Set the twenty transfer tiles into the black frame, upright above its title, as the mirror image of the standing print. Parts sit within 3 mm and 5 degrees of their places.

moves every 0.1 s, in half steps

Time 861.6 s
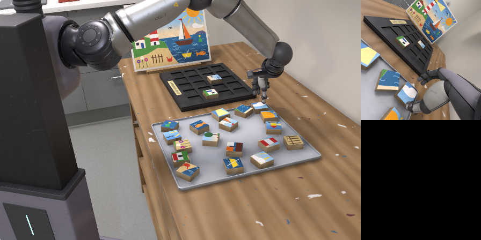C530 R558634517500600500484500599051t513507605i520571606m505571606r492534555e508543487

hold
R498514501
R498532501
R497542499
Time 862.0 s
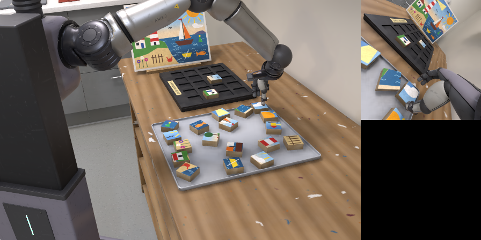C530 R558637517500600500484500599051t513507605i520571606m505571606r492534555e508544487

R497540499
R497528499500502500500
R497518499
hold
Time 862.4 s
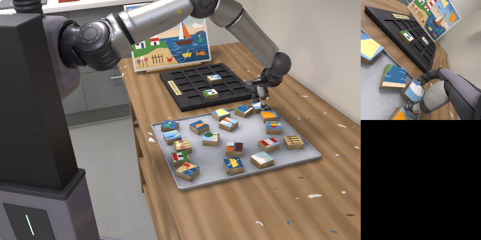C530 R558641517500600500485500599051t513507605i520571606m505571606r492534555e510548487

hold
hold
hold
R498500501t500504500i500497500m500495500
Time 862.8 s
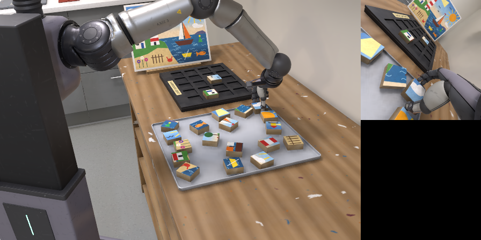C530 R558642517500600500485500599051t513507605i520571606m505571606r492534555e510549487

R498502501t500505500i500496500
Rt500505500i500496500m500495500
Rt500504500i500495500m500496500
R497494499t500500499i500499500m500499500
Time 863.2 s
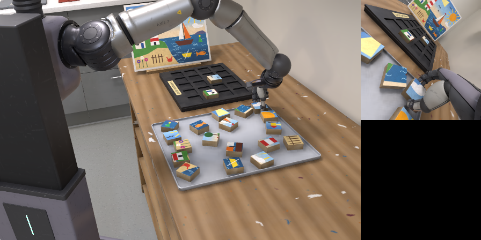C530 R558642517500600500485500599042t513511605i520566606m505566606r492534555e510549487

R497488499t501516498i499492499m500492498r500500499
R497472499t503532491i499485497m500485495r500500497
R498456501t504538487i498481495m499481493
R495442508499508498500t503532490i499484496m499484494
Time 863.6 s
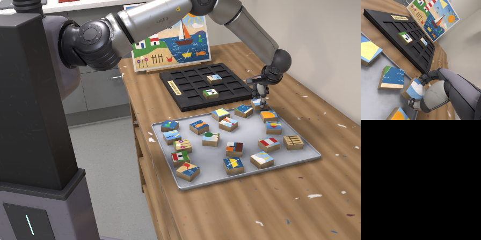C530 R558638517500600500485500599038t513514604i519565605m505565605r492534552e509547488

R492438517499520498500t502528492i499485497m499484496r500500498e476444506
R486444533498542497500t501522495i500488498m500488497r500500498e465434516
R481456548495562496500t500516497i500491499m500491498r500500498e454430525
R478470562494580494500t500512498i500493499m500493498r500500498e449436538
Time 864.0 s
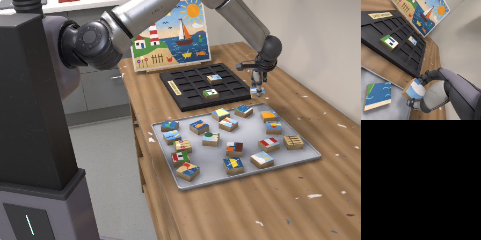C530 R557630522501600499503501600039t513513605i520565605m505565605r492534551e504537490

R475482568492588495500t500509499i499495500m500494499r500501498e445446548
R474490570491592497500t500507499i499496499m500496499r500501498
R472496571492594498500t500506499i500497499
R474500567492592498500t500510499i500496499m500495499
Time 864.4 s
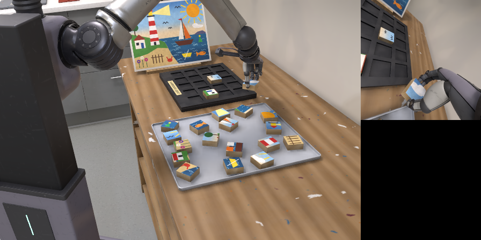C530 R553628533501600493551505586040t513512604i520565605m505564605r492535548e494529499

R476500566492588498500t500515498i500494500m500493499r500501500
R480504561492582498500t501521496i499491499m500490498e374560656
R480506561493580500500t501521496i499490499m500490497r500501499e352610668
R479512559496570501500t501519496i499491498e360634641
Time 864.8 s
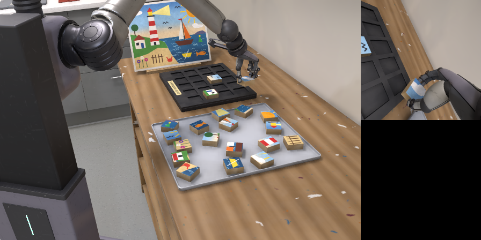C530 R550629542497599488585508552039t512513604i520564605m506564606r492536548e477536522

R478516550497556502500t501516498i499492499m500491498e395624595
R484516534498538501500t501514498i499493499m499493498e436588551
R491510515i499494499
Rt501513498i500495499m500494498
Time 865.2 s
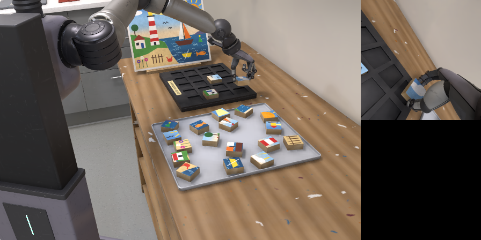C530 R547632549493599488595510529039t512512605i520564605m505564605r492536547e463552534

Rt501512498
Rm500494499
Rt501514498i499494500m500493499
Rt501516497i499493499m499492498
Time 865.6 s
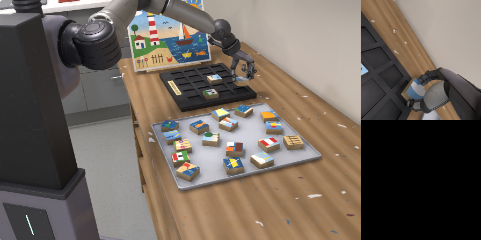C530 R547632549493599488595510528039t512513604i520565605m506565606r492536547e463553534

Rt501517497i499492499
Rt501516498
R499496498t501515498i500493499
hold
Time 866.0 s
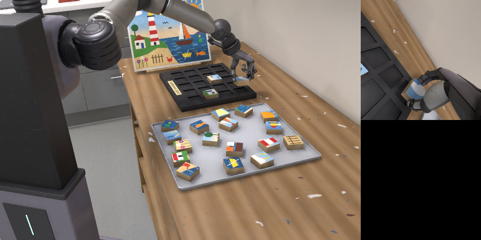C530 R547632549493599488595510528039t512513605i520564605m505564605r492536547e463553534

Rt501514498i500494499m500493499
Rt501513498i499494499
hold
Rt501512498m500494498
